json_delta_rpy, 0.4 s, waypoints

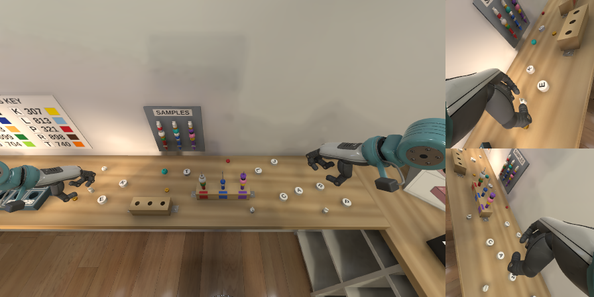R 427 -276 152, 1 0 -100, 82 57 1, 15, tips 17 26 106, 17 68 108, 6 44 74. L 443 465 41, 0 -1 -100, -85 52 0, 15, tips 17 -25 106, 17 -68 108, 6 -43 74. Base. Head 0 45. Camera 135 0 548, 71 0 -71, 0 -100 0

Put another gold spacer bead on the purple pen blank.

{"right": {"position": {"x": 0.0, "y": 0.1, "z": 0.0}, "rotation": {"roll": 0.0, "pitch": 0.0, "yaw": 0.3}, "thumb": {"thumb_x": -0.3, "thumb_y": 0.0, "thumb_z": 0.5}, "index": {"index_x": 0.0, "index_y": -0.8, "index_z": 0.0}, "middle": {"middle_x": 0.0, "middle_y": -0.2, "middle_z": -0.7}}, "left": {"position": {"x": -1.3, "y": 55.1, "z": -15.7}, "rotation": {"roll": 0.3, "pitch": 0.0, "yaw": 11.1}, "grip": 0.17, "thumb": {"thumb_x": 0.2, "thumb_y": 0.5, "thumb_z": 0.5}, "index": {"index_x": -0.3, "index_y": -0.3, "index_z": -0.1}, "middle": {"middle_x": 0.0, "middle_y": -0.2, "middle_z": -0.5}}, "base": {"forward": 0.3, "left": -0.1, "turn_left": 0.0}}
